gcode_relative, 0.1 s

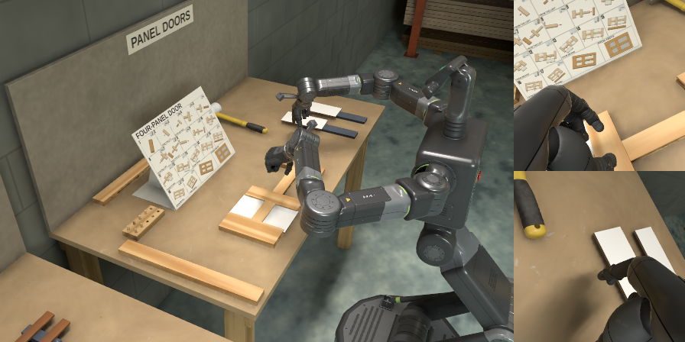R 618 -288 73, -11 6 -99, 55 -83 -11, 96, tips 15 -13 123, 23 103 125, 6 106 126, -10 40 66, -21 40 59. L 514 124 134, 1 -29 -96, -100 1 -1, 17, tips 15 -24 124, 15 -69 125, 6 -43 74, -10 -41 66, -22 -39 59. Base. Camera -36 1428 1100, 36 -74 -57, -89 -45 1

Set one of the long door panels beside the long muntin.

T1 G91 G1 X3.9 Y-19.5 Z-0.4 A-0.5 B-0.5 C-3.8 S96.0
T2 G91 G1 X0.0 Y0.0 Z0.0 A0.0 B0.0 C0.0 S16.4
